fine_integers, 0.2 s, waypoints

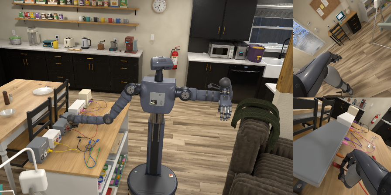R 118 -776 32, -1 -26 -97, -100 1 0, 0, tips 17 37 106, 19 53 109, 7 44 67, -10 41 60, -21 40 54. L 410 453 472, 0 0 -100, -100 0 0, 96, tips 15 12 123, 21 -106 124, 4 -106 125, -13 -107 122, -28 -104 102. Base. Camera 1805 77 1198, -90 -9 -42, -11 99 4
11837,-77612,3249,20675,-20906,2688,0,1697,3691,10645,1904,5332,10885,686,4396,6730,-1001,4126,5986,-2128,4023,5432,41008,45337,47179,22204,-22211,14,9600,1501,1199,12308,2111,-10566,12423,400,-10620,12530,-1256,-10691,12154,-2816,-10437,10222,0,0,0

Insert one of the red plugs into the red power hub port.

11953,-78542,3354,20683,-20869,2736,0,1879,4677,10146,2104,4332,10185,686,4396,6430,-1002,4226,5796,-2122,4124,5245,41020,45181,47232,22208,-22216,1,9600,1501,1196,12309,2111,-10564,12424,400,-10617,12530,-1256,-10692,12154,-2815,-10436,10223,19,0,-1
